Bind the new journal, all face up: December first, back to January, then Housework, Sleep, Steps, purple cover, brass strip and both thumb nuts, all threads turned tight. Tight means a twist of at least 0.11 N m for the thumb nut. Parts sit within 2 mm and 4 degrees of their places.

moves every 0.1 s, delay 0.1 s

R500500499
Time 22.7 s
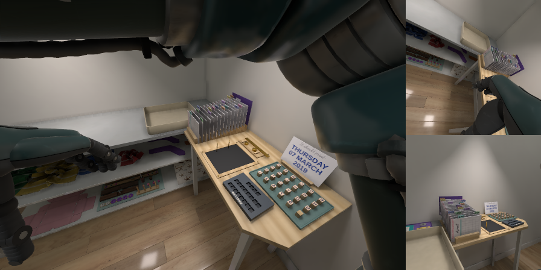C533 R453544278500600499500501600096t515488623i521606624m504606625r487607622l472604602e530494284

hold
Ri501500500r500489501l500498501
Ri502500500m501500500r500458494l502476507
Ri502500500m502500500r502437467l506446496
Rm502500500r503451448l507440468
Rl505463455
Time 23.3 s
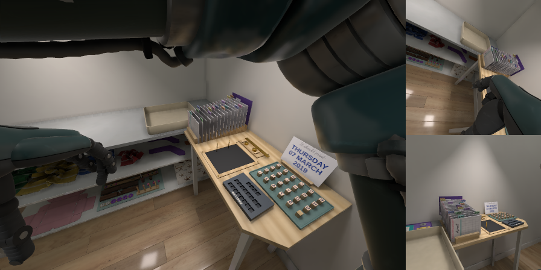C533 R453544278500600499500501600096t515488623i523605624m506606625r489542589l477548596e530494284

Rl501490466
Rl500500486
Rr500501495l500501494
R499497499
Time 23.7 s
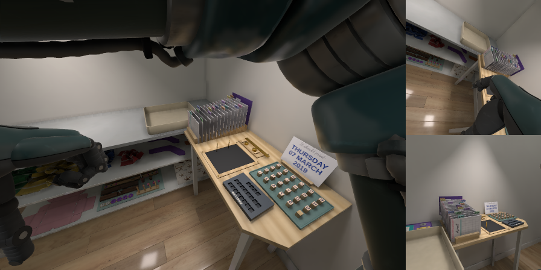C533 R453544278500600499500501600096t515488623i523606624m506606625r490540570l478538563e530494284

R499490499e500491500
R500482498r500500499e500482500
R500476498e500477500
R500475499e500477500
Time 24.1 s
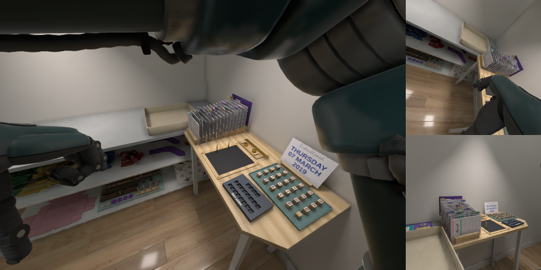C533 R453543278500600499500501600096t515488623i523606624m506606625r490541566l479539560e530494284

R499477499e500478500
R499483499e499480501
Re499489501
hold
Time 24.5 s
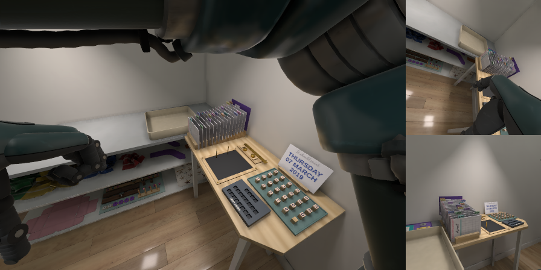C533 R452544278500600499500501600096t515488623i523606624m506606625r490541566l479539560e530494284

hold
hold
hold
hold
Re497507508
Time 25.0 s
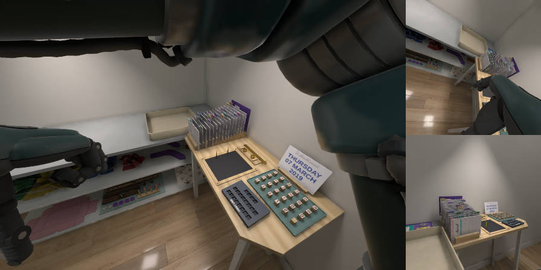C533 R453544278500600499500501600096t515488623i523606624m506606625r490541566l479539560e530494284

Re493514516
Re491516517
hold
hold
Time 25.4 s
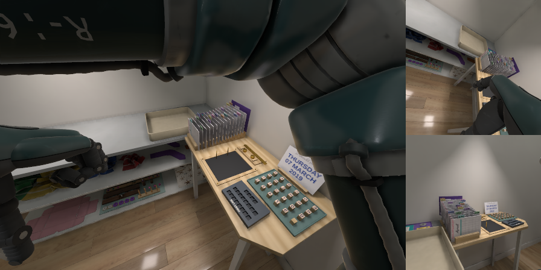C533 R453544278500600499500501600096t515488623i523606624m506606625r490541566l479539560e527500289

hold
hold
B502503497
B506508492
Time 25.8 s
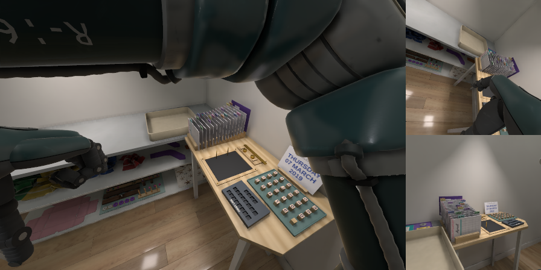C533 R452544278500600499500501600096t515488623i523606624m506606625r490541566l479539560e527500289

B510514486
B514520480
B518525475
B521529471
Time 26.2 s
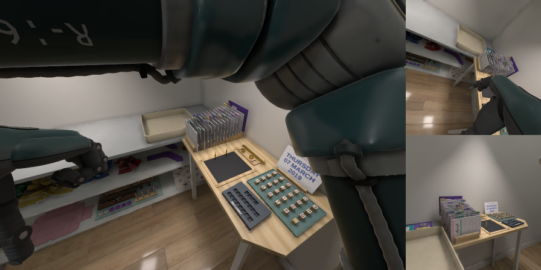C533 R452544278500600499500501600096t515488623i523606624m506606625r490541566l479539560e527500289

B524533467
B528537462
B531541458
B534544454
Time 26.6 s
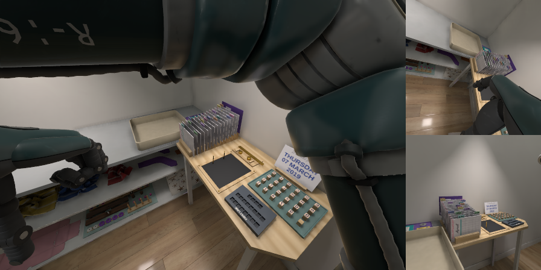C533 R452544278500600499500501600096t515488623i523606624m506606625r490541566l479539560e528500288

B536548451
B539551448
B541553445
B543555442
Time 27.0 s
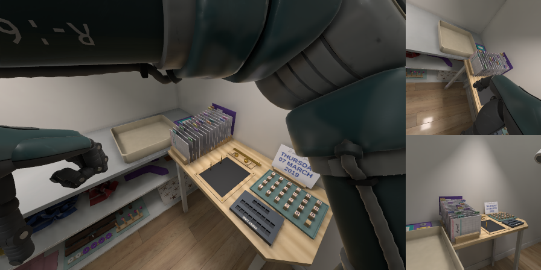C533 R453544278500600499500501600096t515488623i523606624m506606625r490541566l479539560e527500290

B544557441
B545558440
B546558439
B547559438
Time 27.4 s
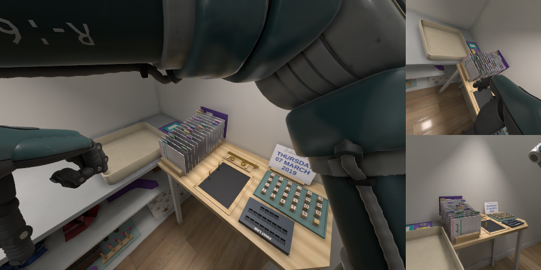C533 R453544278500600499500501600096t515488623i523606624m506606625r490541566l479539560e527500290

B547559438
B546559439
B545558440
B544556441
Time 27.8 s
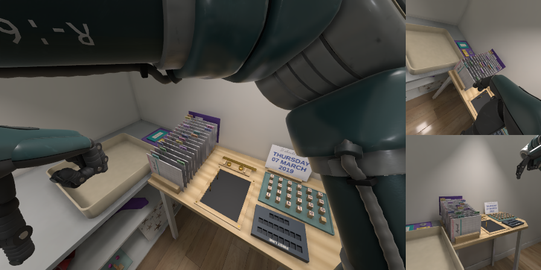C533 R453544278500600499500501600096t515488623i523606624m506606625r490541566l479539560e527500289

B543554443
B541553445
B538550448
B535547451
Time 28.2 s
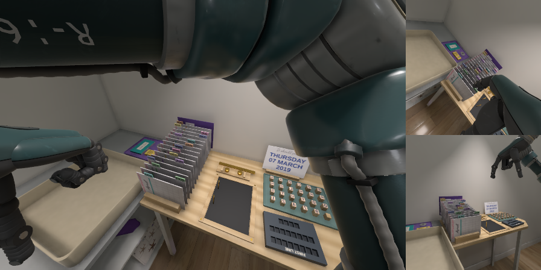C533 R453544278500600499500501600096t515488623i523606624m506606625r490541566l479539560e528500289

B533544455
B530541459
B527536463
B524532467
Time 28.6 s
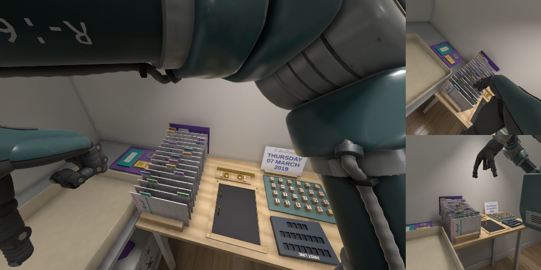C533 R453544278501600499500501600096t515488623i523606624m506606625r490541566l479539560e528500289

B521528472
B517523477
B512518482
B509513487
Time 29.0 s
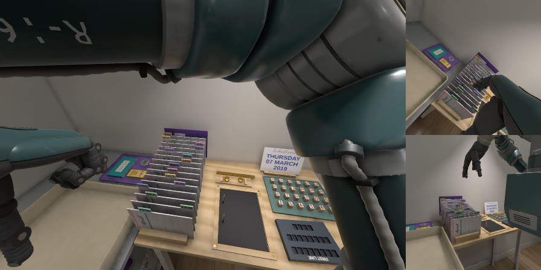C533 R453544278501600499500501600096t515488623i523606624m506606625r490541566l479539560e528499289

B505507492
hold
hold
hold
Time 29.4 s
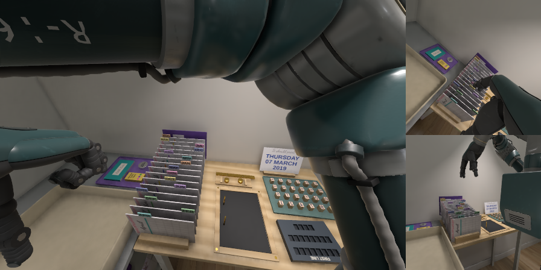C533 R453544278500600499500501600096t515488623i523606624m506606625r490541566l479539560e527499289

hold
hold
hold
hold
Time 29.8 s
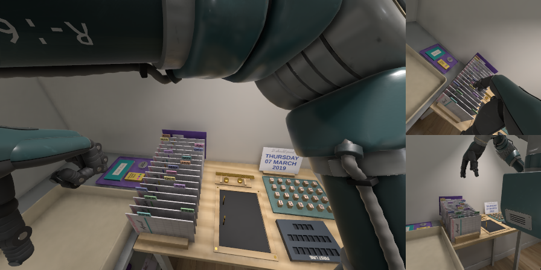C533 R453544278500600499500501600096t515488623i523606624m506606625r490541566l479539560e527500289

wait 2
R499500498499500501500
R499501497498501502500
R498501496496502504500
R497502495494504506500e505501503
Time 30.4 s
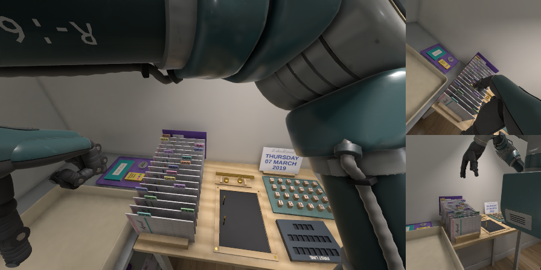C533 R452544278498600497501503600096t515488623i523606624m506606625r490541566l479539560e528500290

R496502494492505508500e507501503
R495502492490506510500e508503504
R494501490488508512500e509505506
R493500488485510513500e511506507
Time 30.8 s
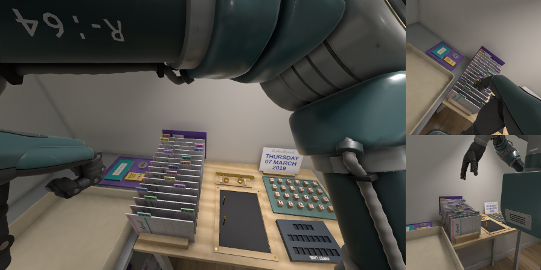C533 R450545275485598485508516598096t515488623i523606624m506606625r490541566l479539560e531501292

R493499486482512514500e512507508
R492497486480514515500e514508509
R492494485478516516500e515509509
R492491484475518516500e517509509
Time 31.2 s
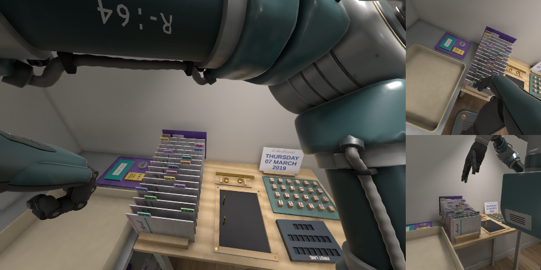C533 R446544268460585466519544588096t515488623i523606624m506606625r490541566l479539560e536504295

R493488483471520516500e518511510
R494484484468521515500e519512510
R494480485465523513500e520514510
R495476487462525512500e520515510
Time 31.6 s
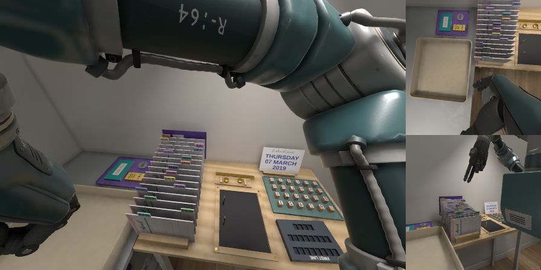C533 R441535261428549451527585546096t515488623i523606624m506606625r490541566l479539560e544509298

R496473490459526510500e522516510
R499469494455526508500e523517509
R501465497452526506500
R503463502449525504500
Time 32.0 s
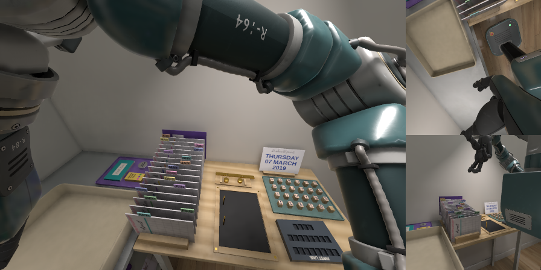C533 R440523258409515462523596485096t515488623i523606624m506606625r490540566l479539560e553515302

R505462507445524502500
R507461511441522500500
R505463508438517499500
R494475496443508499500e504517507
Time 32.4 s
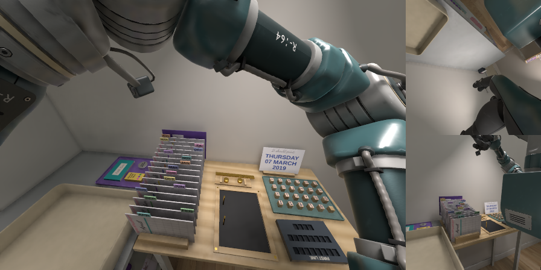C533 R442506263400495493503552414096t515488623i523606624m506606625r490540566l479539560e562523304

R479492482455502498500e488509508
R469508477464501497500e477503507
R468515484467505495500e478503506
R476511507465513493500e490504504
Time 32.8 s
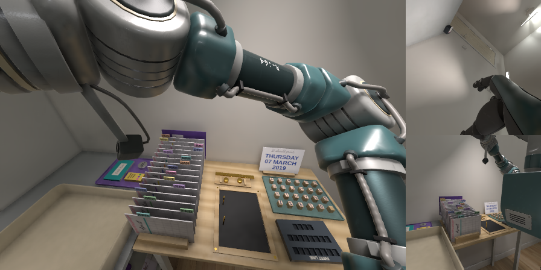C533 R434503258400499502498489401096t515488623i523606624m506606625r490540566l479539560e556524306

R489498534463521493500
R503491554462527494500
R513493562462529495500
R519500561463529495500e525507496
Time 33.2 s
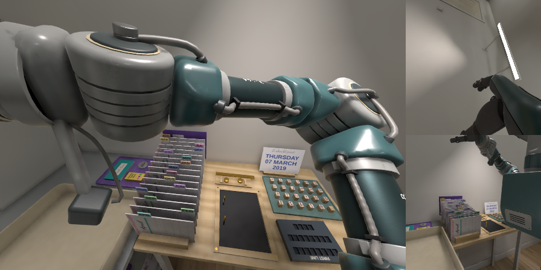C533 R431504275406517530466442426096t515488623i523606624m506606625r490540566l479539560e562525305

R523508559464528495500e523509497
R528517555465528494500e523507495
R533524549466528494500e523505493
R537529542467527493500e522505492
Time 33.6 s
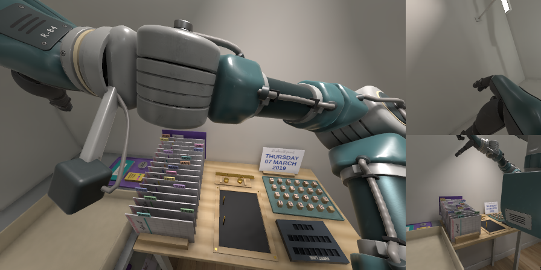C533 R443510301425546548441421484096t515488623i523606624m506606625r490540566l479539560e571529303

R540532535469526493500e521504492
R542533528471525492500e520504492
R543534520474524491500e518504492
R544534513476523491500e517504492
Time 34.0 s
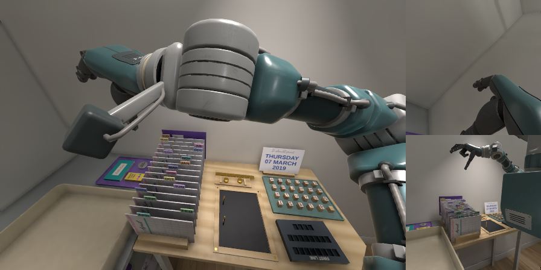C533 R464527316453577543438436546096t515488623i523606624m506606625r490540566l479539560e579531300

R544533508477522491500e517504492
R543531503479520491500e516503491
R541528499481519490500e514502492
R539524496483517490500e512503493
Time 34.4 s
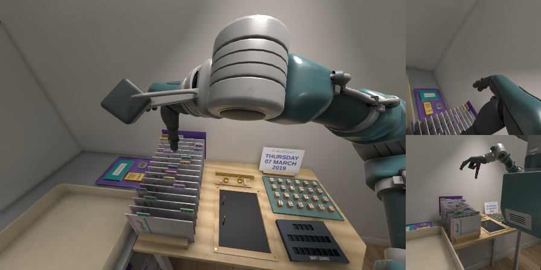C533 R481540317472591529449460576096t515488623i523606624m506606625r490540566l479539560e586533297

R536521493485515491500e511503493
R533519492487514492500e511503493
R530516491489512492500e509503494
R526513491491510492500e508503495
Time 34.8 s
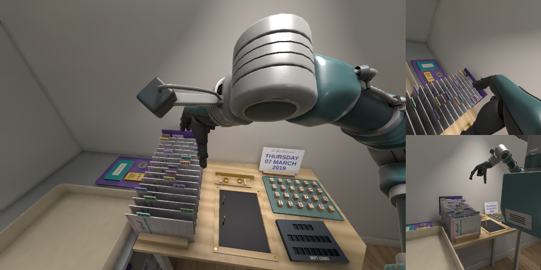C533 R497550314488598513464484592096t515488623i523606624m506606625r490540566l479539560e590534294

R522510491492509493500e506502496
R517508492493507495500e505503497
R513506493495505496500
R509504495497504497500
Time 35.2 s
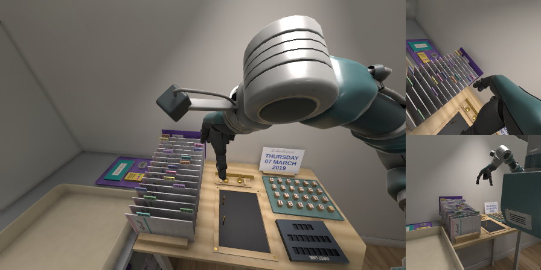C533 R507554311497600502475497597096t515488623i523606624m506606625r490540566l479539560e592535293

R505502496498502498500
R501500498499501498500
hold
hold
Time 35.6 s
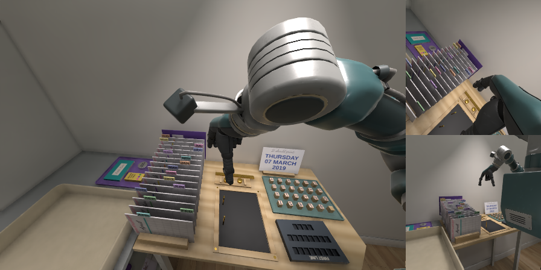C533 R509555310500600500477500597096t515488623i523606624m506606625r490540566l479539560e592535292

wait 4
R498499498
hold
R498500498
hold
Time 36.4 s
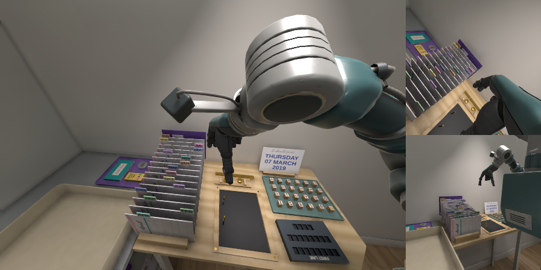C533 R509555310500600500477500597096t515488623i523606624m506606625r490540566l479539560e592534293

hold
R497506511502503500500t500504501i500493501m500496500e503498497
R495513526504506500500t500510501i500487501m500490500e502498498
R493520539506509500500t500511501i500486501m500488500
R491524547509511500500t500513500i501489500m500488500
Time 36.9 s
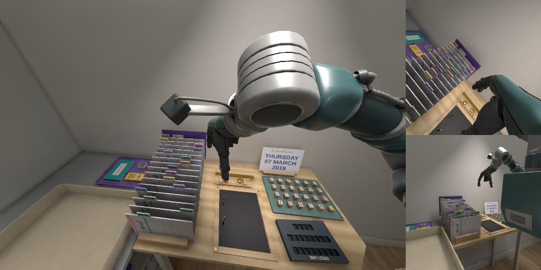C533 R507560320500600505485496599083t515497624i523593626m506597625r490540566l479539560e591534293

R490527552511512500500t500512500i501489500m500488500
R490527553512512500500t500512500i500489500m500488500
R491528553512511500500t500513500i500489500m500488500e485516515
R493528553511509500500t500511500i500488500m500488500e487517513
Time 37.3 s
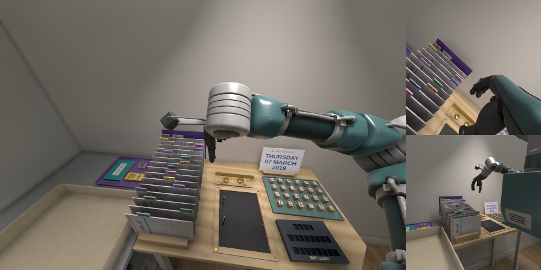C533 R504570339502598518500482598057t515510624i524581626m506584625r490540566l479539560e585541300

R495527548510506500500t500510500i500488500m500488500e489518511
R494525541509505501500t500509500i500487500m500488500e489523511
R491520530508504501500t500509500i500487500m500488500e486521511
R489515520506503501500t500510500i500493500m500488500
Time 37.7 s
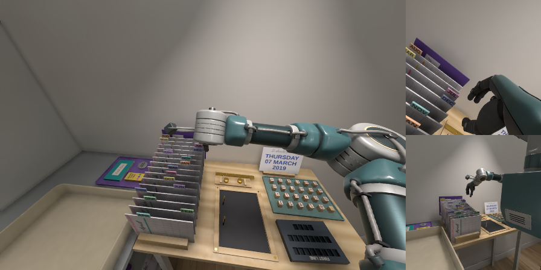C533 R501581361503595531509469595025t515524624i524563626m506566626r490540566l479539560e579548305

R492508509504502500500t500511500i500496500m500494500
R496503502502501500500t500502499i500498499m500499499
Rt501507498i499494498m500495498r500500499l500500499
Rt500502500i500499500m500498500r500499500
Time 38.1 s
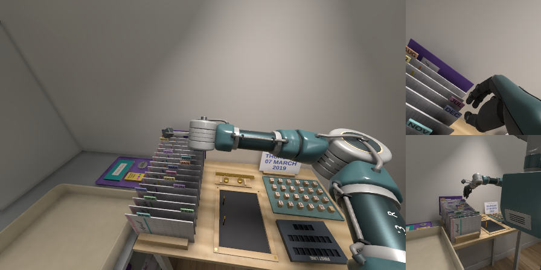C533 R500584363504594534511466593012t515532624i524558625m506560625r490540566l479539560e577550306

Rt500504499i499498499m500499499r500499500
Rt501514496i499494498m500495498r500500498l501501498
Rt499500501i500502501m500501501r500501500l501500501
Rt500501500i500501500m500499500l500500501
